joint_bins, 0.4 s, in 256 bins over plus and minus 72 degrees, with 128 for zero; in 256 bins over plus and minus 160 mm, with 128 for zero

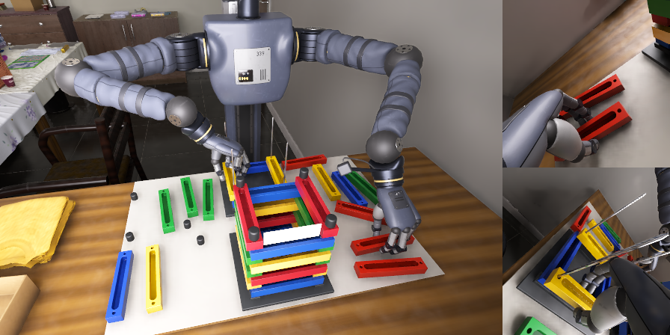R joints 91 59 -100 121 97 -44 -38, 445 -130 69, 22 1 -98, -1 100 1, 29, tips 14 24 124, 24 67 125, 6 68 125, -10 43 56, -22 42 51. L joints 94 29 -114 72 66 -47 61, 708 187 27, 0 1 -100, -100 -4 0, 25, tips 15 -25 125, 24 -65 126, 7 -65 127, -10 -40 66, -21 -39 60. Torso joints 646. Base. Camera 1057 -193 564, -78 15 -61, 20 98 0

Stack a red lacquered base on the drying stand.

147 130 131 128 140 116 143 110 128 125 128 128 133 128 128 133 128 128 126 134 128 127 132 135 131 131 135 132 121 127 20 129 114 123 127 134 126 127 134 126 128 128 125 129 128 126 127 128 128 128
